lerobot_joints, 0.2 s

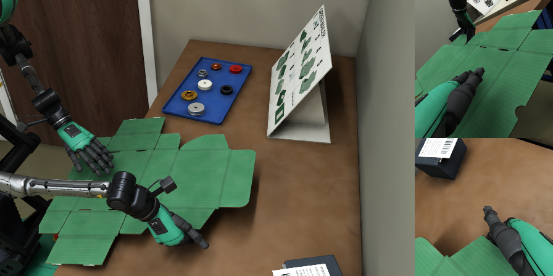R joints 45 7 -14 53 25 -56 90, 703 -134 831, 37 77 -52, 44 -64 -63, 0, tips 55 104 74, 21 57 126, 4 57 125, -12 57 122, -34 58 108. L joints -14 29 -37 125 -9 -47 26, 328 40 766, 18 -9 -98, -87 44 -20, 29, tips 56 -104 74, 27 -144 97, 4 -153 102, -17 -145 97, -39 -121 88. Torso joints 287. Base. Camera 887 -799 1656, -17 75 -64, 97 22 0
{"right_j1.pos": 45.3, "right_j2.pos": 6.7, "right_j3.pos": -13.7, "right_j4.pos": 53.2, "right_j5.pos": 24.8, "right_j6.pos": -56.1, "right_j7.pos": 89.7, "right_grip.pos": 0, "right_thumb_x.pos": 55.4, "right_thumb_y.pos": 103.7, "right_thumb_z.pos": 74.0, "right_index_x.pos": 21.0, "right_index_y.pos": 57.1, "right_index_z.pos": 126.1, "right_middle_x.pos": 3.8, "right_middle_y.pos": 56.8, "right_middle_z.pos": 125.4, "right_ring_x.pos": -12.3, "right_ring_y.pos": 57.1, "right_ring_z.pos": 121.9, "right_little_x.pos": -34.0, "right_little_y.pos": 58.2, "right_little_z.pos": 108.4, "left_j1.pos": -13.7, "left_j2.pos": 28.8, "left_j3.pos": -37.1, "left_j4.pos": 125.0, "left_j5.pos": -9.1, "left_j6.pos": -47.0, "left_j7.pos": 25.9, "left_grip.pos": 31, "left_thumb_x.pos": 55.5, "left_thumb_y.pos": -104.1, "left_thumb_z.pos": 74.3, "left_index_x.pos": 26.9, "left_index_y.pos": -143.7, "left_index_z.pos": 96.9, "left_middle_x.pos": 4.4, "left_middle_y.pos": -153.3, "left_middle_z.pos": 102.0, "left_ring_x.pos": -17.3, "left_ring_y.pos": -144.9, "left_ring_z.pos": 97.4, "left_little_x.pos": -39.2, "left_little_y.pos": -120.5, "left_little_z.pos": 88.3, "t1.pos": 287.5, "forward.pos": 0.0, "left.pos": 0.0, "turn_left.pos": 0.0}

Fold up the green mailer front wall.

{"right_j1.pos": 45.2, "right_j2.pos": 6.7, "right_j3.pos": -13.7, "right_j4.pos": 53.4, "right_j5.pos": 24.8, "right_j6.pos": -56.2, "right_j7.pos": 89.7, "right_grip.pos": 0, "right_thumb_x.pos": 55.6, "right_thumb_y.pos": 103.9, "right_thumb_z.pos": 74.5, "right_index_x.pos": 21.0, "right_index_y.pos": 56.1, "right_index_z.pos": 126.3, "right_middle_x.pos": 3.7, "right_middle_y.pos": 57.0, "right_middle_z.pos": 125.2, "right_ring_x.pos": -12.7, "right_ring_y.pos": 57.8, "right_ring_z.pos": 121.7, "right_little_x.pos": -34.5, "right_little_y.pos": 58.8, "right_little_z.pos": 108.8, "left_j1.pos": -5.9, "left_j2.pos": 27.7, "left_j3.pos": -37.8, "left_j4.pos": 118.9, "left_j5.pos": -2.8, "left_j6.pos": -45.7, "left_j7.pos": 22.9, "left_grip.pos": 30, "left_thumb_x.pos": 55.7, "left_thumb_y.pos": -104.1, "left_thumb_z.pos": 74.2, "left_index_x.pos": 27.0, "left_index_y.pos": -144.0, "left_index_z.pos": 96.2, "left_middle_x.pos": 4.3, "left_middle_y.pos": -152.9, "left_middle_z.pos": 102.9, "left_ring_x.pos": -17.4, "left_ring_y.pos": -144.8, "left_ring_z.pos": 97.6, "left_little_x.pos": -39.3, "left_little_y.pos": -122.4, "left_little_z.pos": 85.4, "t1.pos": 287.5, "forward.pos": 0.0, "left.pos": 0.2, "turn_left.pos": 0.0}
